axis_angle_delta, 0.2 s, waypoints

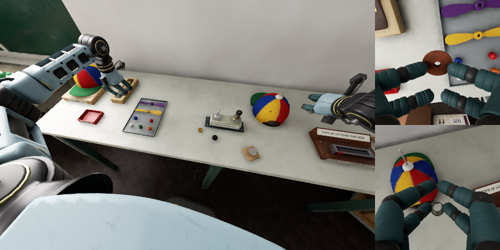R 577 -334 209, 75 -14 -64, -19 -98 0, 1, tips 19 -10 129, 19 7 128, -19 15 131, -19 -16 131. L 486 473 127, 0 -1 -100, -6 -100 1, 21, tips 19 18 109, 19 -19 109, -19 -12 105, -19 12 105. Base. Head 17 54. Camera 123 22 545, 56 17 -81, 30 -96 0

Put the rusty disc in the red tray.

right position: 0.0 0.0 0.0; rotation: 0.85 0.07 -0.53 0.1; gripper: 0.1; thumb: 0.0 0.0 0.0; index: 0.0 0.0 0.0; middle: 0.0 -0.8 -0.3; ring: 0.0 0.9 -0.3
left position: -2.3 6.2 -1.1; rotation: 0.16 -0.07 0.98 3.8; gripper: 0.6; thumb: 0.0 -0.5 -0.3; index: 0.0 0.7 -0.4; middle: 0.0 0.0 0.0; ring: 0.0 0.0 0.0
base: 0.0 0.0 0.0
head: -0.1 -0.2
